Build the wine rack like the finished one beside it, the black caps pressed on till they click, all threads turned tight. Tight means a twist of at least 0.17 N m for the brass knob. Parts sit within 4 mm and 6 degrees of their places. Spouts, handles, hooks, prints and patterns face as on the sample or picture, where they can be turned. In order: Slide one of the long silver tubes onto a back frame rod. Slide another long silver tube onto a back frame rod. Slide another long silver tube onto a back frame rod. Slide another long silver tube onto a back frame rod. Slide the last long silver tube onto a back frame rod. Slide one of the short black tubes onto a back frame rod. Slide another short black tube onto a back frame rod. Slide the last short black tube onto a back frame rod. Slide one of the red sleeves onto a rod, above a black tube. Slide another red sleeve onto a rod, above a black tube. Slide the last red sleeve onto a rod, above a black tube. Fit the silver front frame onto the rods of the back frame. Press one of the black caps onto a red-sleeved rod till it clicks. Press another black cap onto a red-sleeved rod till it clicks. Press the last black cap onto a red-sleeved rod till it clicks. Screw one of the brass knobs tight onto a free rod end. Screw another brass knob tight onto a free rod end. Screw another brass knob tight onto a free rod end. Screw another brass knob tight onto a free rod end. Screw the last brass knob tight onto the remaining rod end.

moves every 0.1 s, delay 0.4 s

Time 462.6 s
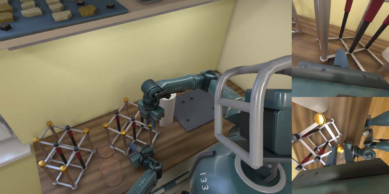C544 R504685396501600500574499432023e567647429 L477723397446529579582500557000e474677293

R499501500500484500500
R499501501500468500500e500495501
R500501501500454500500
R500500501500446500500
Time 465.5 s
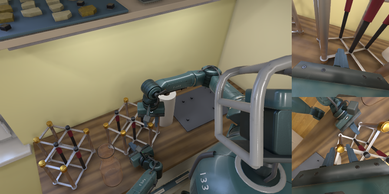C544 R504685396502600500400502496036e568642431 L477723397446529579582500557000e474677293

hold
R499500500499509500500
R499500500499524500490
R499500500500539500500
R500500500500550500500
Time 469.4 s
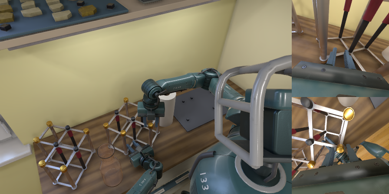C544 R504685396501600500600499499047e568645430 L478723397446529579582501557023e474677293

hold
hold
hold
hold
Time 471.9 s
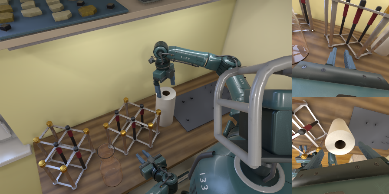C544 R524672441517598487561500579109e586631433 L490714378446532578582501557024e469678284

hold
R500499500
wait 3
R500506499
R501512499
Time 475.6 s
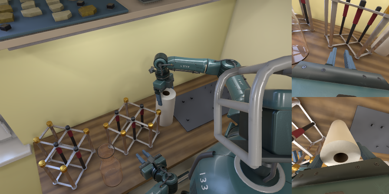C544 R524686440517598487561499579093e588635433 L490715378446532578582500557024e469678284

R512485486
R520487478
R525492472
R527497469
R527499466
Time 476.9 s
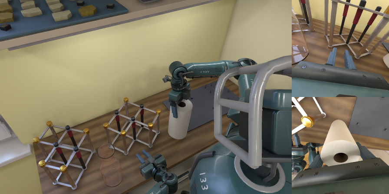C544 R540680412517598488561499579092e604633431 L490714378446532578582501557024e469678284

R494515484
R497511493499500501500
R499506498
hold
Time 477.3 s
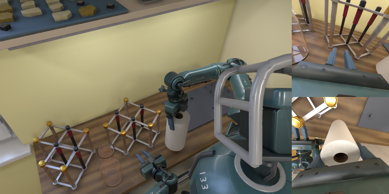C544 R533682395517598488561499579092e590635433 L490714378446532578582500557024e469677284

hold
hold
R500500500500500500517
hold
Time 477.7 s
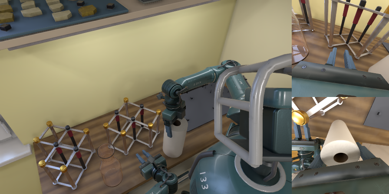C544 R532686392517598487561500579092e589637433 L490715378446532578582500557024e469677284

hold
hold
hold
hold
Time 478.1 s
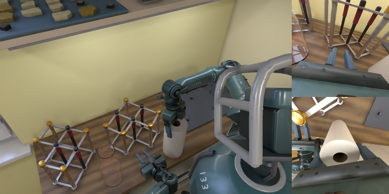C544 R532686392517598487561500579105e589637433 L490714378446532578582500557024e469677284

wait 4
R500495500
R501486500
R500472500
R500459501
R507455507
R521461518
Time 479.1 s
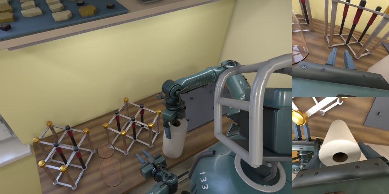C544 R532684392517598487561500579109e589636433 L490715378446532578582500557024e469677284

R533473530
R540485537
R538493535
R531497528501500499500
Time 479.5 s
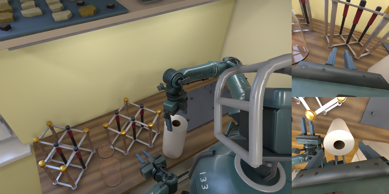C544 R533670393516598488561500579109e589632433 L490715378446532578582500557024e469677284

R520498518
hold
R502500502
hold
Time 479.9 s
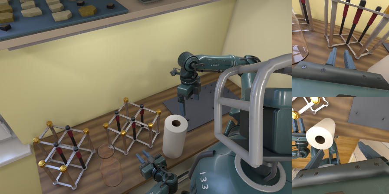C544 R550662407516598487562500579109e613629428 L490715378446532578582501557024e469677284

hold
hold
hold
hold
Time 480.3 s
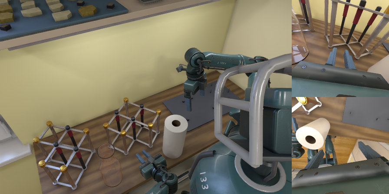C544 R553662410517598488561499579109e615629427 L490715378446532578582500557024e469677284

hold
hold
hold
hold
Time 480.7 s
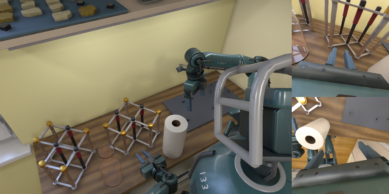C544 R553662410517598488561499579109e615629427 L490715378446532578582501557024e469677284

hold
hold
hold
hold
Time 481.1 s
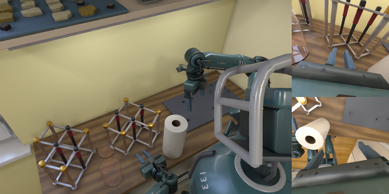C544 R553662410517598488562499579109e615629427 L490715378446532578582500557024e469677284

done
